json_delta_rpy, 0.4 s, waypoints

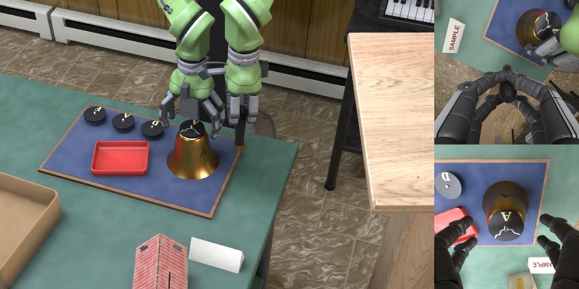R 596 -77 133, 8 -2 -100, 33 94 1, 97, tips 18 -56 146, 18 56 146, -18 56 147, -18 -56 146. L 678 26 227, 0 0 -100, -100 -9 0, 0, tips 19 5 146, 18 -5 146, -18 -5 146, -18 5 146. Base. Camera 1614 -53 1065, -71 2 -70, 2 100 1

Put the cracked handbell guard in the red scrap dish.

{"right": {"position": {"x": -0.6, "y": 0.2, "z": 6.1}, "rotation": {"roll": 1.1, "pitch": 4.7, "yaw": -1.2}, "thumb": {"thumb_x": 0.0, "thumb_y": 0.1, "thumb_z": 0.0}, "index": {"index_x": 0.0, "index_y": 0.2, "index_z": 0.1}, "middle": {"middle_x": 0.0, "middle_y": 0.3, "middle_z": -0.1}, "ring": {"ring_x": 0.0, "ring_y": -0.7, "ring_z": -0.2}}, "left": {"position": {"x": 0.0, "y": 0.1, "z": 0.3}, "thumb": {"thumb_x": -0.7, "thumb_y": -23.4, "thumb_z": -14.2}, "index": {"index_x": 0.0, "index_y": 33.1, "index_z": -22.2}, "middle": {"middle_x": 0.0, "middle_y": 33.2, "middle_z": -22.2}, "ring": {"ring_x": 0.0, "ring_y": -32.2, "ring_z": -22.1}}}
